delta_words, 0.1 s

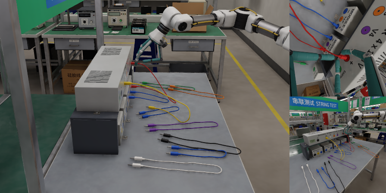R -33 491 1563, -57 82 2, -82 -57 3, 26, tips 0 -16 168, 18 9 199, -19 10 200. Base. Camera 1460, 0 40 92, 100 0 0

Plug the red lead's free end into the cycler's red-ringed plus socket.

R right 2 tipaway 0 close 1t500500500i500500500m502500500 B500500500
